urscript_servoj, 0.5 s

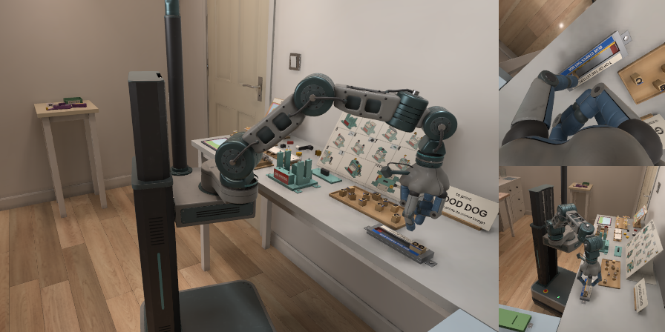R joints 85 -52 39 68 0 74 -58, 474 -426 84, 0 0 -100, 91 42 0, 26, tips 0 -22 157, -22 0 94, 0 22 158, 16 0 122. Torso joints 498. Base. Camera -178 -1048 528, 28 89 -36, 96 -29 2
servoj([1.4868, -0.9127, 0.6781, 1.1787, 0.0074, 1.2846, -1.0101])
rq_move(214)
set_thumb([0.000, -0.022, 0.157])
set_index([-0.022, 0.000, 0.094])
set_middle([0.000, 0.022, 0.158])
set_ring([0.016, 0.000, 0.122])
set_torso([0.498])
set_base([0.000, 0.000, 0.0000])

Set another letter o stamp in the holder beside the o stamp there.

servoj([1.5265, -1.1375, 0.6195, 1.2730, 0.0100, 1.2467, -1.4394])
set_thumb([0.000, -0.023, 0.157])
set_index([-0.023, 0.000, 0.098])
set_middle([0.000, 0.023, 0.157])
set_ring([0.025, 0.000, 0.106])
set_base([0.000, 0.000, 0.0003])
